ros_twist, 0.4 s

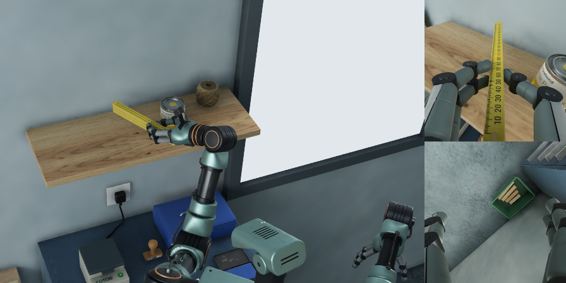R 658 -237 1162, 0 0 -100, 0 100 0, 126, tips 0 -75 146, 12 74 147, -12 74 147. L 586 482 1526, 25 91 -33, 97 -25 5, 10, tips 0 16 144, 12 -12 146, -12 -12 146. Camera -861 -136 2812, 73 22 -65, 35 -94 7

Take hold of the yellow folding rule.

right_twist: {linear: {x: 0.000, y: -0.002, z: 0.000}, angular: {x: 0.00, y: 0.00, z: 0.00}}
right_gripper: {position: 0.126}
right_thumb: {thumb_x: 0.000, thumb_y: 0.000, thumb_z: 0.000}
right_index: {index_x: 0.000, index_y: 0.000, index_z: 0.000}
right_middle: {middle_x: 0.000, middle_y: 0.000, middle_z: 0.000}
left_twist: {linear: {x: 0.101, y: -0.127, z: 0.087}, angular: {x: 0.09, y: -0.08, z: 0.13}}
left_gripper: {position: 0.000}
left_thumb: {thumb_x: 0.000, thumb_y: 0.000, thumb_z: 0.000}
left_index: {index_x: 0.000, index_y: 0.000, index_z: 0.000}
left_middle: {middle_x: 0.000, middle_y: 0.000, middle_z: 0.000}
